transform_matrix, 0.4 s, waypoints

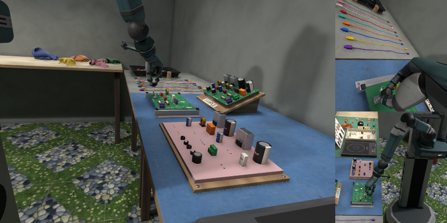R 453 -469 883, 3 0 -100, 59 -80 2, 5, tips 15 33 125, 15 64 125, 7 44 66. Base. Camera -373 -308 1044, 91 -26 -33, -25 -97 8
matrix: 0.804 0.594 0.033 0.453 0.595 -0.804 0.001 -0.469 0.027 0.019 -0.999 0.883; gripper: 0.005; thumb: 0.015 0.033 0.125; index: 0.015 0.064 0.125; middle: 0.007 0.044 0.066
base: 0.000 0.000 0.000

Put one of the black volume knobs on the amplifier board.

matrix: 0.802 0.596 0.030 0.453 0.596 -0.803 -0.006 -0.469 0.021 0.023 -1.000 0.869; gripper: 0.000; thumb: 0.015 0.039 0.123; index: 0.016 0.058 0.123
base: 0.000 0.000 0.001
